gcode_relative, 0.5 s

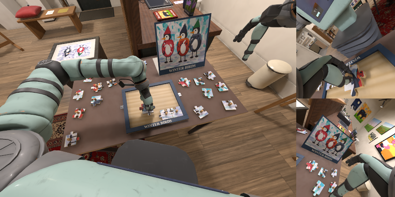R 503 -247 315, 0 0 -100, 100 0 0, 81, tips 13 -10 103, 18 89 104, 3 90 105. L 349 54 74, -1 1 -100, 73 68 -1, 4, tips 13 -30 105, 20 -47 105, 5 -46 106. Camera 145 -7 528, 48 13 -87, 18 -98 -4

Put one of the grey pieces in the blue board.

T1 G91 G1 X0.1 Y0.1 Z0.0
T2 G91 G1 X47.1 Y-71.2 Z-7.6 A0.1 B0.0 C0.7 S0.0
